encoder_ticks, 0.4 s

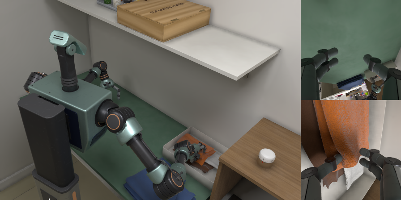R joints -24 55 110 14 -41 51, 488 -480 67, 71 -19 -68, 66 -18 73, 34, tips 0 -26 145, 12 25 147, -12 25 147. L joints 40 8 66 39 -111 143, 584 186 122, -11 -50 -86, 73 -62 27, 51, tips 0 34 145, 12 -33 147, -12 -34 147. Torso joints 724. Base. Camera -666 -780 1243, 71 39 -58, 51 -86 4
1773,2673,3298,2212,1580,2625,34,0,-26,145,12,25,147,-12,25,147,2499,2140,2798,2487,783,3672,51,0,34,145,12,-33,147,-12,-34,147,724,0,0,2048

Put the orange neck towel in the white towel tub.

1762,2697,3312,2231,1566,2637,34,0,-26,146,12,25,147,-12,25,146,2499,2140,2798,2487,783,3672,51,0,34,145,12,-33,147,-12,-34,147,724,0,0,2048
